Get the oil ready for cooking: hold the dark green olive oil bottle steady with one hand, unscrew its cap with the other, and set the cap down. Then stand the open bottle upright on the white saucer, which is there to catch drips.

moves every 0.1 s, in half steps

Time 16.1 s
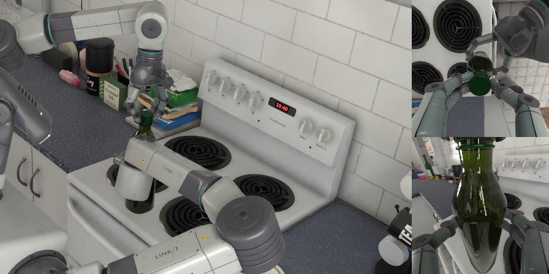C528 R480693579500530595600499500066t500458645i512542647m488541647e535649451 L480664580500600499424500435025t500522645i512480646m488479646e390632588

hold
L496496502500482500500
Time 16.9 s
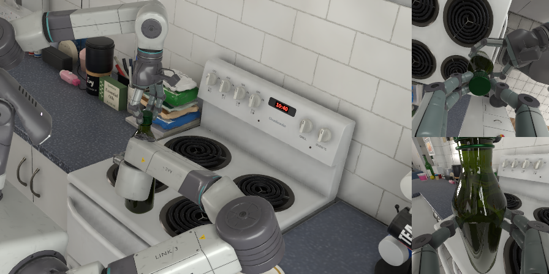C528 R480693579500530595600499500067t500458645i512542647m488541647e535649451 L480664581500600500448500415025t500522645i512480646m488480646e389630587

L496496502
hold
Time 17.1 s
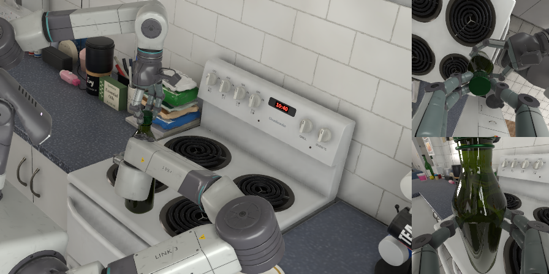C528 R480693579500530595600499500067t500458645i512542647m488541647e535649451 L480664580500600499454500411025t500522645i512480646m488480646e389630586

hold
L497496500500484500500
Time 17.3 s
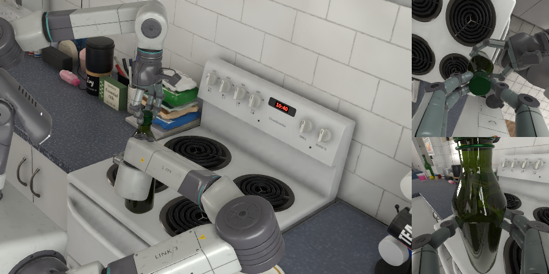C528 R480693579501530595600499500067t500458645i512541647m488541647e535649451 L480664581500600500455500411025t500522645i512480646m488480646e389630586

L498496499500466500500
L497496498500448500500e500488490
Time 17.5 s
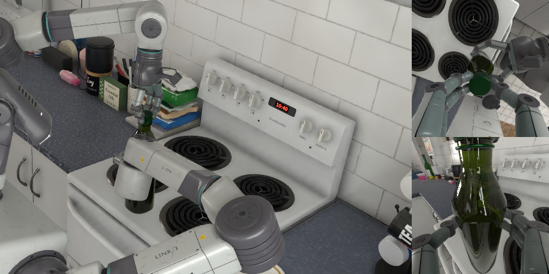C528 R480693579501530595600499499067t500458645i512542647m488541647e535649451 L480664581500600499461500408025t500522645i512480646m488480646e389630586

L497496498500432500500
L497496498502410501500
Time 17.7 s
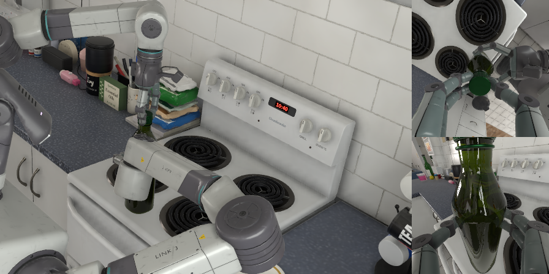C528 R480693579501530595600499499067t500458645i512541647m488541647e535649451 L480664580501600499487500401025t500522645i512480646m488480646e388628585

L497496498500396500500e501484483
L497496498500388500500
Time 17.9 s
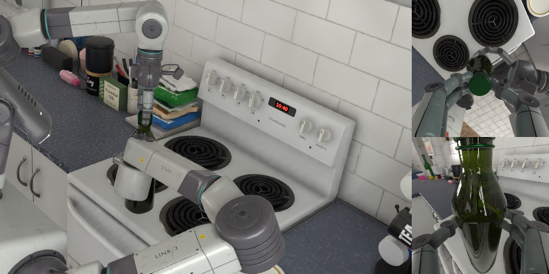C528 R480693579501530595600499499067t500458645i512541647m488541647e535649451 L480664580500600500522500402025t500522644i512480646m488480646e388626583

L497496498500384500500e502492491
L498496499500386500500
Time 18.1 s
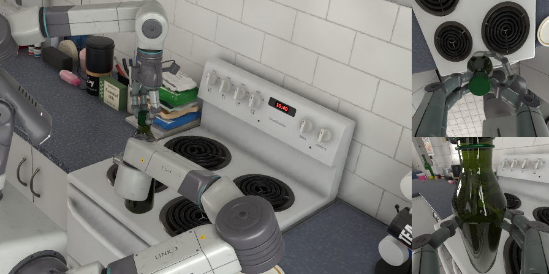C528 R480693579501530595600499499067t500458645i512541647m488541647e535649451 L480664580500600500550500414025t500522644i512480646m488480646e388625582

L498496499500384500500e506504502
L497496498500386500500
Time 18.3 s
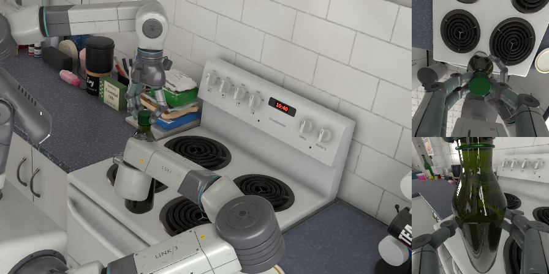C528 R480693579501530595600499499067t500458645i512542647m488541647e535649451 L481664580501600500580500440025t500522644i512480646m488480646e388625582

L497496498500384500500e508506503
L500496497500384500500
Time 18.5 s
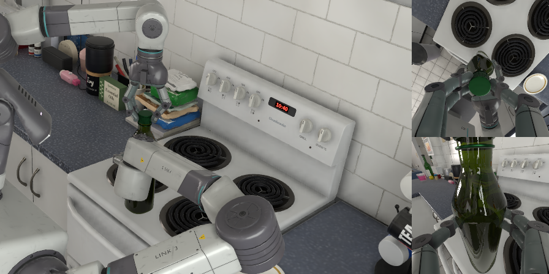C528 R480693579501530595600499499067t500458645i512542647m488541647e535649451 L480664580500600500599500487025t500522644i512480646m488480646e388625582

L500496497500384500500e510506503
Rt500534492i500471493m500472493 L500496497500386500500
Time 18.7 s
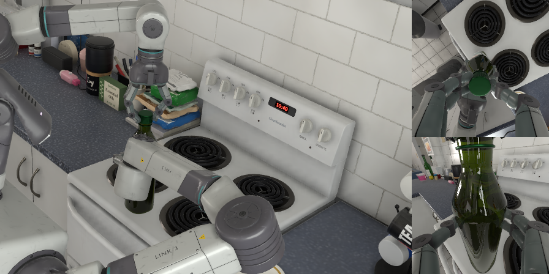C528 R480693579501530595600499499067t500458645i512542647m488541647e535649451 L481664580500600500598500517025t500522644i512480646m488479646e388625582

L500496497498386499500e508506503
L500496497500384500500
